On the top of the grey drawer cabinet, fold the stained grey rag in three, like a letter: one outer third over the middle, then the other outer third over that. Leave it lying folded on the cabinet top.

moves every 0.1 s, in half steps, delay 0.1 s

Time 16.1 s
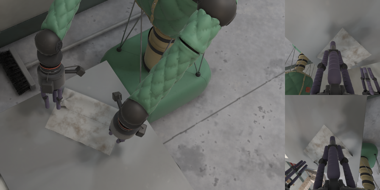C564 R470841401503592462418524552029e504760501 L523841376487599507427495432027e579730426

R494490486496464529500 L493490487476542499503
R492492485496466529500 L491492487476542499500
R495492484496464529500 L489492486476544499500
R495494484494464529500 L489494486476544499500
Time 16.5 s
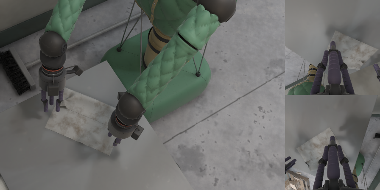C564 R469840397494591459405508530029e506759499 L521841373488599494411487457027e578728428

R496494482494464529500 L489494486478542500500
R496496482494464529500 L490496484478542500500
R497494480494464529500 L488496483478542500500
R496496482494466529500 L489498486478540500500
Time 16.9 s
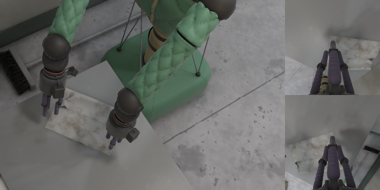C564 R468840394489589456401494512029e507760499 L519840370486598486403483480030e578727428

R497496483495470527500 L488498487479536498500
R497498487496476521500 L491498491482530500500
R500498491497482514500 L492496494487522500500
R499498497498490508500 L497496496
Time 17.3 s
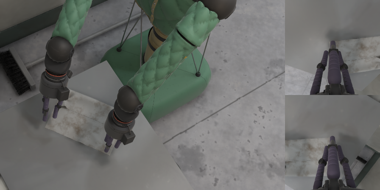C564 R467840390484586451403479493029e508761498 L517841367483596477402483504030e578727429

hold
hold
hold
R499512493496508503500 L498514495500498500500
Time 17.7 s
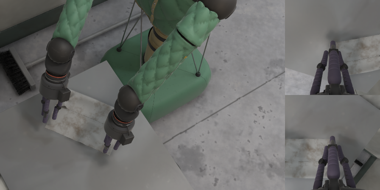C564 R467840389484585450404475489029e508761498 L517841366481595475402483510030e578727429

R497530480492514503500 L496532487500496500500
R497544476489520504500 L496546487500494500500
R498544481489520504500 L496544489500494500500
R499530493491516504500 L497532496
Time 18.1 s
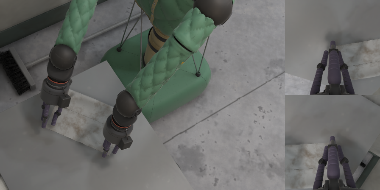C564 R466846386479583448404474498029e510768496 L516847364482595475402483507030e576731427

R502520501 L499522502
R500512504 L500514504
R502508505500500500492 L500508504498498499491
R504504504 L499504506
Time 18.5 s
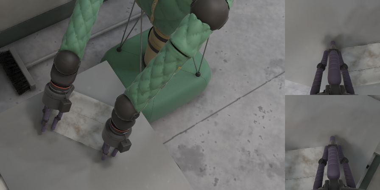C564 R466850385474581447404472504029e512772495 L516851364482595475402483506030e575735426

R511506505500500500484 L497504510500500500483
R513506505 L495506513
R516508504502500501478 L495506513500500500490
R516508504 L495504515500500500494
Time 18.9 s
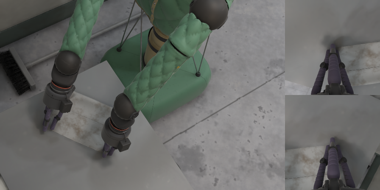C564 R467851385475581447404472504012e512772495 L515851365482595475402483506011e574735426

R512504504 L495504515
R511504505 L496504512
hold
hold
